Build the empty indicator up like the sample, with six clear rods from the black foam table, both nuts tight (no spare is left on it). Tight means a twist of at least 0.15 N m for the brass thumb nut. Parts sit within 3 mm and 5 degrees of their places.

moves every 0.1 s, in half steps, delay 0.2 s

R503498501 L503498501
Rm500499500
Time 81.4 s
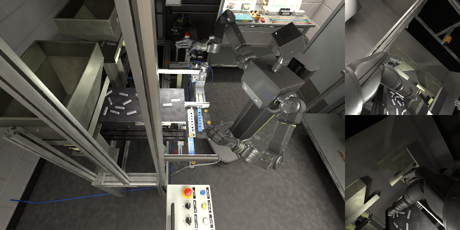C556 R519634459421513440439489578081t513490603i518589604m503590605r489590602l476588586e597630535 L554650338451487586575543549080t513510603i518411604m503411605r489410602l476412586e648716322

Ri498500500m500484499r500491501l500498501
Ri496500500m500463488r500464495l502480506
Ri496500500m501453468r502447473l505455497
Ri497500500m502465463r502457456l506449473
Rm501485474r502481463l503469461
Rl501490471
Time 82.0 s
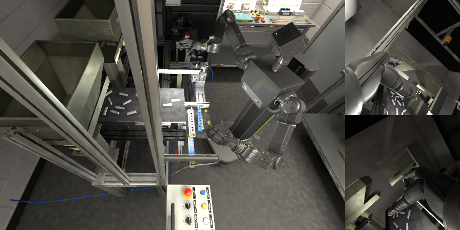C556 R519634459421513440439489578061t513490603i513589604m505538572r491534568l482535573e597630535 L554650338451487586575543549080t513510603i518411604m503411605r489410602l476412586e648716322

Rm500499495l501500489
Rm500500496r500500496l501500495
R503496501r500500498l501500498 L502496499
R503490501r500500498l500500498e499490498 L502490499e498492501
R503480501l500500499e499478498 L503480501e498480501
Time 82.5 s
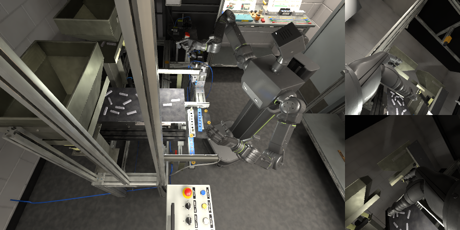C556 R519634459421513440439489578061t513489603i513589604m505537563r491533556l482532551e597630535 L554650338451487586575543549080t513510603i518411604m503411605r489410602l476412586e648716322

R502468499e497466499 L503468501e499468503
R504456500e497454499 L503456501e499456503
R504444500e499446498 L503444501e498446501
R503434501e501438497 L503434501e497438497
R503430501e501436497 L503430501e496436495
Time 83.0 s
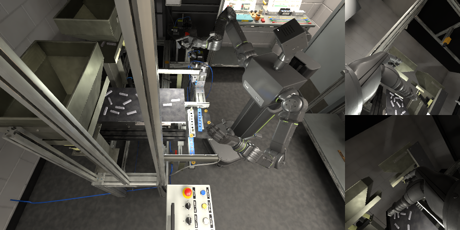C556 R519628459421513440439489578061t513489603i513589604m505537563r491533556l482532551e597623535 L554643338451487586575543549080t513510603i518411604m503411605r489410602l476412586e648709322

R502430499e501436497 L504430500e496436495
R503436501e501440497 L504436498e497440497
R503442501e499442498 L502442499e498444501
R503444501e497442499 L502444499e498444501
R503442501e497442499 L503442501e498442501
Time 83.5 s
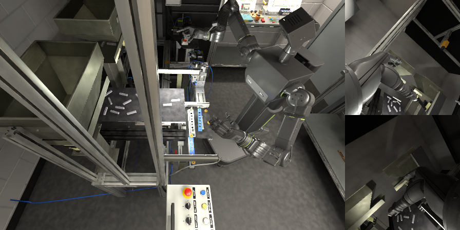C556 R519614459421513440439489578061t513489603i513589604m505537563r491533556l482532551e598611535 L554629338451487586575544549080t513510603i518411604m503411605r489410602l476412586e648697321

R503440501e499440498 L503440501e500442500
R504440500e499442498 L503442501e498442501
R504442500e497442499 L503444501e499444503
R504442500e497442499 L503442501e499444503
R503440501e499440498 L503440501e498442501
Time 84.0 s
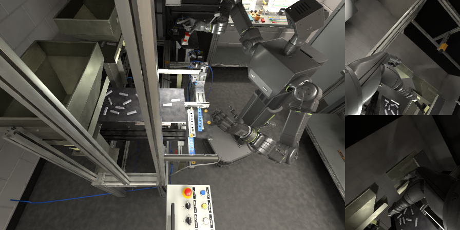C556 R519603459421513440439489578061t513489603i513589604m505537563r491533556l482532551e598600535 L554619338451487586575543549080t513510603i518411604m503411605r489410602l476412586e648686321

R503442501e499440498 L503442501e498442501
R503440501e499440498 L503442501e498442501
R503440501e497440499 L504442500e498442501
R502440499e497440499 L504440500e498442501
R503442501e497442499 L504440500e498442501
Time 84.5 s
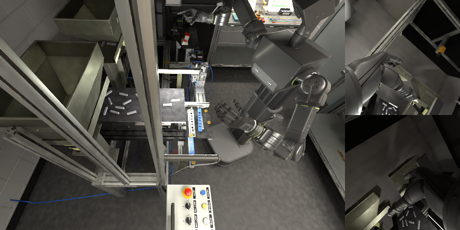C556 R519592459421513440439489578061t513489603i513589604m505537563r491533556l482532551e598588535 L554608338451487586575543549080t513510603i518411604m503411605r489410602l476412586e648674322

R503442501e499440498 L503440501e498442501
R503442501e499440498 L502440499e498442501
R503440501e499440498 L503440501e497442499
R504440500e499442498 L503442501e497442499
R504442500e499444498 L503444501e498444501
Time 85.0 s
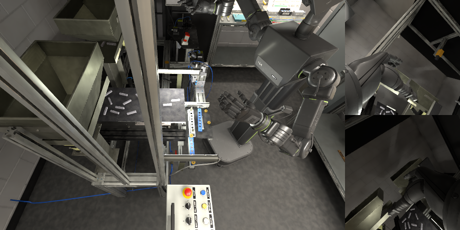C556 R519579459421513440439489578061t513489603i513589604m505537563r491533556l482532551e598577535 L554595338451487586575543549080t513510603i518411604m503411605r489410602l476412586e648663321

R504446500e497444499 L503446501e499446503
R503452501e496446500 L503452501e501450506
R503462501e493454499 L503462501e501458506
R503474501e495466498 L503474501e501470506
hold
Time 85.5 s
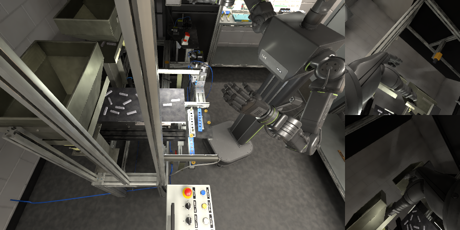C556 R519570459421513440439489578061t513489603i513589604m505537563r491533556l482532551e597566535 L554586338451487586575543549080t513510603i518411604m503411605r489410602l476412586e648652322

L504492498
hold
hold
hold
hold
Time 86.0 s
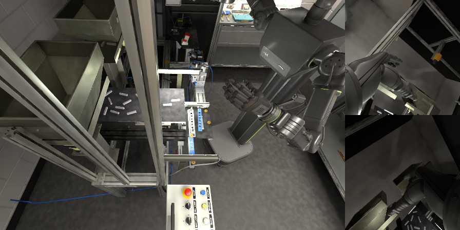C556 R519569459421513440439489578061t513489603i513589604m505537563r491533556l482532551e597564535 L554584338451487586575543549080t513510603i518411604m503411605r489410602l476412586e648650322

B501501500
L503498501 B504505498
B509512496
B515519494
B521527491
B527534489
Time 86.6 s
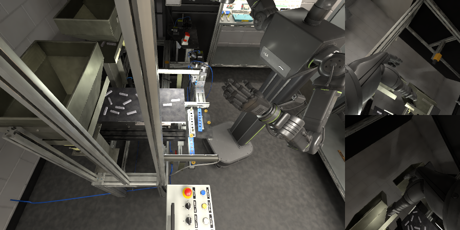C556 R518569456420512441439489579061t513489603i513589604m505537563r491533556l482532551e596564530 L551584334452487587576544548080t513510603i518411604m503411605r489410602l476412586e646650317

B532540487
B537545485
B540550483
B543554482
B545556482
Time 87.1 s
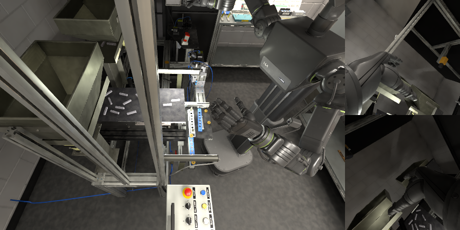C556 R511569437418513444443489581061t513489603i513589604m505537563r491533556l482532551e593564508 L539584315456487589578543545080t513510603i518411604m503411605r489410602l476412586e631650293

R505496496 B546557481
B546557481
B546557481
B545555482
B542552483
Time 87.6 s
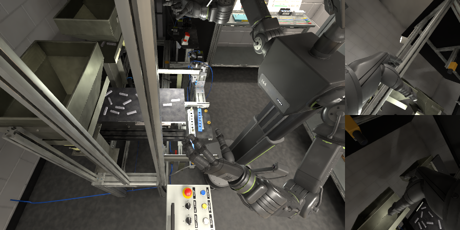C556 R498569409414513451449489585061t513489603i513589604m505537563r491533556l482532551e586564478 L517584285463487592581543539080t513510603i518411604m503411605r489410602l476412586e610650260

B539548484
B535544485
B530538487
B525532490
B520525492
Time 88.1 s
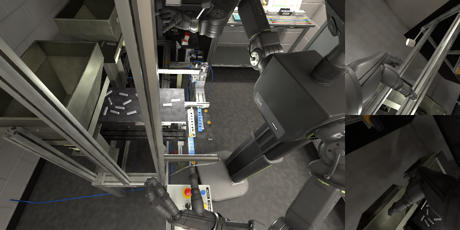C556 R489569391412513455454488588061t513489603i513589604m505537563r491533556l482532551e579564453 L501585266468487594583543535080t513510603i518411604m503411605r489410602l476412586e591650234

B514517494
B507509497
hold
hold
hold
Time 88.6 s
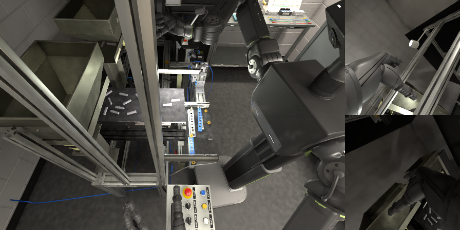C556 R485569385411513457455488589061t513489603i513589604m505537563r491533556l482532551e577564445 L495585259469487594584543533080t513510603i518411604m503411605r489410602l476412586e585650226

hold
hold
hold
hold
hold
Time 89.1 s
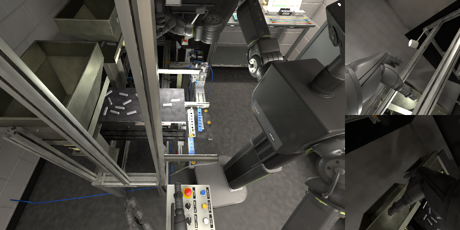C556 R485569386411513456455489589061t513489603i513589604m505537563r491533556l482532551e576564445 L495585260469487594584543533080t513510603i518411604m503411605r489410602l476412586e585650226

hold
hold
hold
hold
hold
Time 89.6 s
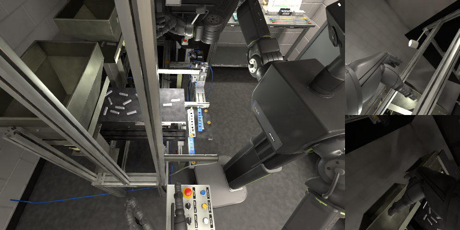C556 R485569386411513456455489589061t513489603i513589604m505537563r491533556l482532551e576564445 L496584260469487594584543533080t513510603i518411604m503411605r489410602l476412586e585650226

R502504499499500498500
R501518502496498491500
R498540501489494481500
R496564500485492470500e492528512
R496590495477486458500e489540516
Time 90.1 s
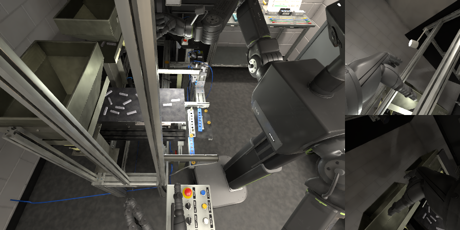C556 R485572386412517455453494588061t513489603i513589604m505537563r491533556l482532551e576565445 L496584260469487594584543533080t513510603i518411604m503411605r489410602l476412586e585650226

R499614487470482445500e489550520
R508632477460476437500e490560522
R522640464448472431500e493570525
R536638452436466427500e496586526
R551628437422464425500e500594526
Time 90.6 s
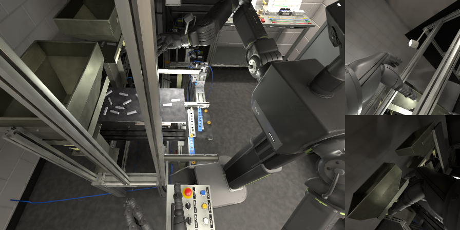C556 R485594382427533440447529580061t513489603i513589604m505537563r491533556l482532551e574575449 L496584260469487594584543533080t513510603i518411604m503411605r489410602l476412586e585650226

R560608426406462427500
R564578422392466431500
R558544432378474439500
R544510451367486444500e533622510
R524486479359502450500e546624506
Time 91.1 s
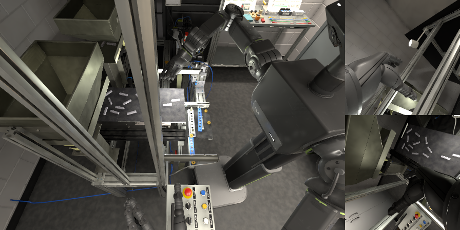C556 R498615366460506409466592520061t513489603i513589604m505537563r491533556l482532550e576595454 L496584260469487594584543533080t513510603i518411604m503411605r489410602l476412586e585650226

R497474519356520453500e553622497
R471480565356540453500e566620491
R452502610360560449500e575618483
R444542648369574443500e585614474
R449590674380584434500e592606467
